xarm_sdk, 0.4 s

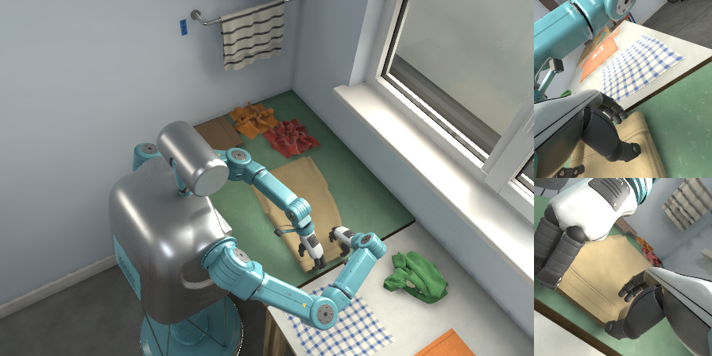R 534 -267 830, 2 10 -99, 17 98 10, 50, tips 15 14 124, 21 79 125, 4 79 125. L 409 -247 830, -1 5 -100, -12 99 5, 50, tips 15 -14 124, 21 -79 125, 4 -80 125. Base. Camera -190 -717 2218, 40 48 -78, 80 -60 3
right.set_servo_cartesian([533.7, -266.6, 830.4, 174.1, -0.1, 170.2])
right.set_gripper_position(440)
right.move_thumb(15.4, 14.4, 124.3)
right.move_index(21.2, 78.9, 125.4)
right.move_middle(3.8, 79.3, 125.0)
left.set_servo_cartesian([409.3, -247.3, 830.1, 176.9, -0.1, -173.0])
left.set_gripper_position(443)
left.move_thumb(15.2, -14.4, 124.1)
left.move_index(20.9, -79.2, 125.3)
left.move_middle(4.2, -79.5, 125.2)
base.move(0.0, 0.0, 0.0)

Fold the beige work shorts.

right.set_servo_cartesian([533.8, -266.7, 819.0, 174.1, -0.1, 170.2])
right.set_gripper_position(443)
right.move_thumb(15.5, 14.0, 124.3)
right.move_index(21.2, 79.1, 125.4)
right.move_middle(3.8, 79.2, 125.0)
left.set_servo_cartesian([408.7, -251.1, 821.0, 177.1, -0.2, -177.3])
left.set_gripper_position(441)
left.move_thumb(15.3, -14.0, 124.1)
left.move_index(20.9, -79.4, 125.3)
left.move_middle(4.2, -79.4, 125.2)
base.move(0.0, 0.2, 0.0)
